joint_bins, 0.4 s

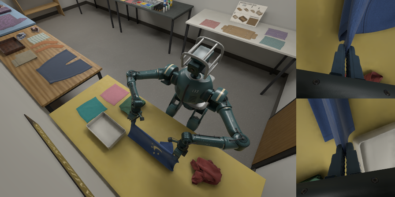R joints 92 46 -90 103 75 -80 -31, 531 -200 126, 35 0 -94, 94 -1 35, 5. L joints 93 47 -91 104 75 -80 -30, 527 199 124, 35 0 -94, -94 -1 -35, 5. Torso joints 330. Base. Camera 846 252 1125, -46 -41 -78, -65 76 -2

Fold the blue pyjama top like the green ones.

123 143 117 163 99 140 155 16 125 142 114 163 98 141 157 15 121 128 128 128
